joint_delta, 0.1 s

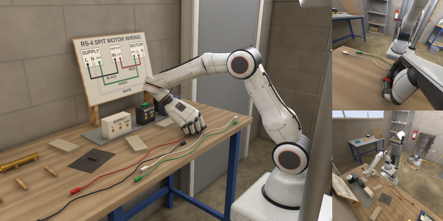R joints -10 27 87 -64 136 150, 504 -21 848, 0 -43 -90, -100 1 -1, 0, tips 25 50 154, 26 81 157, 9 61 105, -14 57 93, -30 55 85. Torso joints 327. Base. Camera -216 930 1407, 64 -68 -36, -73 -68 -1

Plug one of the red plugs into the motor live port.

R500501501500499500500t500506497i501493496m500500495r500500496l500500496 B500500500
